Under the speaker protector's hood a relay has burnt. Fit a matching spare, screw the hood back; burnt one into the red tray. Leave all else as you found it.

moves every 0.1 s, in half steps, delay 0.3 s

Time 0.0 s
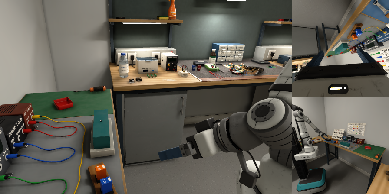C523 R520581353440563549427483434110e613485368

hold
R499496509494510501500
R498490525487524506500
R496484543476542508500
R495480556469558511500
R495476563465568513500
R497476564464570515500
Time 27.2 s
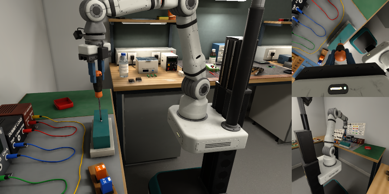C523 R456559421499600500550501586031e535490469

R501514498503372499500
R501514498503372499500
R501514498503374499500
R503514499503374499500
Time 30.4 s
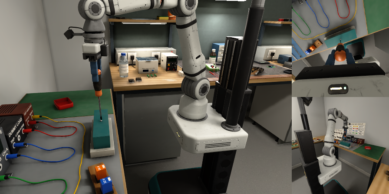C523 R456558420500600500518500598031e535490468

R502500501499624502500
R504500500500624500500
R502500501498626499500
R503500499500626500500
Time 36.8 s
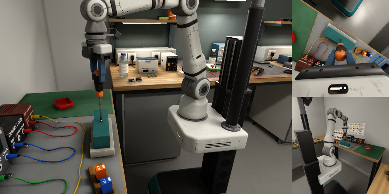C523 R457558421500600500576500435031e536490469

R496510500502372501500
R496510500503372499500
R497510498503372499500
R497510498502372501500
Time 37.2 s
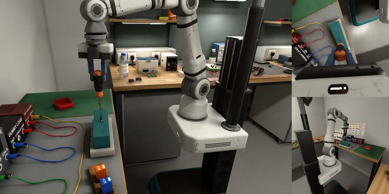C523 R457559421500600500600500504031e536490469

R498510499500372500500
R497510498501374498500
R498510496503374499500
R499510497502372501500
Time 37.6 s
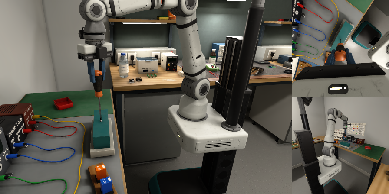C523 R456559421500600500560501580031e535490469

R501510498502372501500
R501510498502372501500
R501510498503372499500
R501510498503372499500
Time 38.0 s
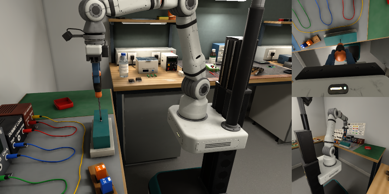C523 R456559420500600500476500597031e535490468

R500510500503374499500
R502510501503374499500
R502510501502372501500
R502510501502372501500
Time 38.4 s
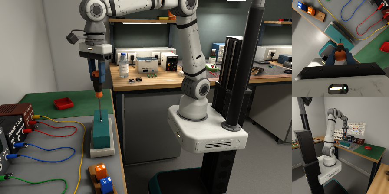C523 R457559420500600500414500552031e535490468

R501510503503374499500
R499510502503382499500
R499510502501422498500
R499510502500466500500
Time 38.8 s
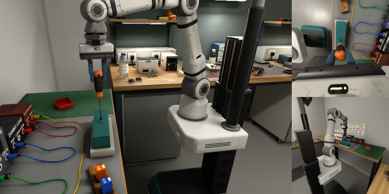C523 R457559420499600499410499456031e536490469

hold
hold
R498500499
R498492499501508498500
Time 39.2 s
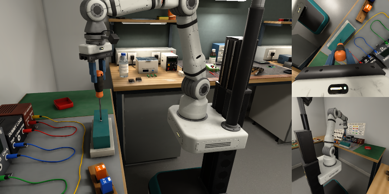C523 R457559420500600500447500415031e536490469

R498490499500548500500
R500492500500594500500
R500496500500618500500
R498500499500624500500
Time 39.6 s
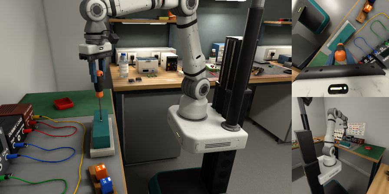C523 R457558420500600500446500416031e536490469

R497500501500626500500
R497500501500626500500
R497500501500624500500
R497500501498624499500
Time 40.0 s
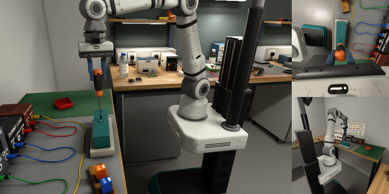C523 R457557420500600500403500475031e536490468

R499498502498626499500
R499498502500626500500
R499500502500624500500
R501500503500624500500
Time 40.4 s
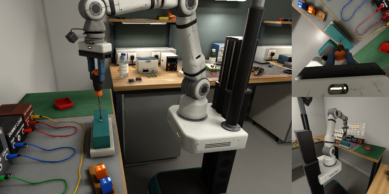C523 R456558420500600500413500550031e535490468

R500500504498626499500
R501498503500626500500
R502498501500626500500
R502500501500624500500
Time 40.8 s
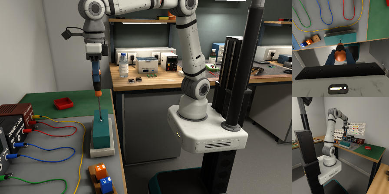C523 R456557420500600500484500599031e535490468

R503500502500624500500
R503500502500626500500
R503498499499626502500
R503498499499624502500
